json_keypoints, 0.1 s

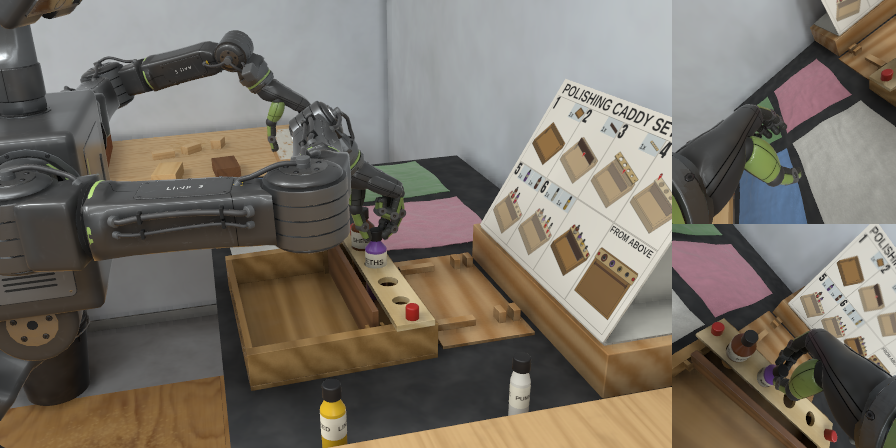R 516 44 129, 0 0 -100, 97 24 0, 14, tips 14 31 124, 23 60 125, 6 60 125, -10 43 56, -22 42 51. L 441 407 189, -1 0 -100, -100 0 1, 65, tips 15 -7 124, 21 -87 125, 4 -87 125, -13 -87 122, -28 -90 109. Base. Camera 244 -988 591, 18 91 -39, 98 -21 -5
{"right": {"points": [515.9, 43.8, 248.9, 499.3, 39.6, 129.0, 531.8, 47.7, 128.9], "thumb": [14.1, 31.2, 124.1], "index": [23.2, 59.8, 124.6], "middle": [5.8, 59.7, 124.6], "ring": [-10.1, 43.1, 55.7], "little": [-21.9, 41.9, 50.9]}, "left": {"points": [441.3, 407.8, 309.2, 398.0, 407.5, 189.4, 483.3, 407.4, 188.9], "thumb": [15.2, -6.9, 124.1], "index": [21.2, -87.1, 125.2], "middle": [3.8, -87.4, 125.2], "ring": [-13.0, -87.3, 121.5], "little": [-28.1, -89.5, 109.2]}, "base": [0.0, 0.0, 0.000]}

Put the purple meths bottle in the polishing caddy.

{"right": {"points": [515.8, 44.0, 249.1, 505.8, 41.5, 129.1, 525.2, 46.4, 129.0], "thumb": [14.7, 36.7, 122.6], "index": [22.6, 56.8, 123.6], "middle": [5.8, 56.7, 123.6], "ring": [-10.0, 42.7, 55.9], "little": [-21.4, 41.6, 51.3]}, "left": {"points": [440.9, 407.7, 309.3, 397.8, 407.5, 189.5, 483.0, 407.4, 189.1], "thumb": [15.2, -6.6, 124.0], "index": [21.2, -87.5, 125.2], "middle": [3.8, -87.3, 125.1], "ring": [-13.0, -87.5, 121.5], "little": [-28.0, -89.5, 109.2]}, "base": [0.1, 0.0, 0.000]}
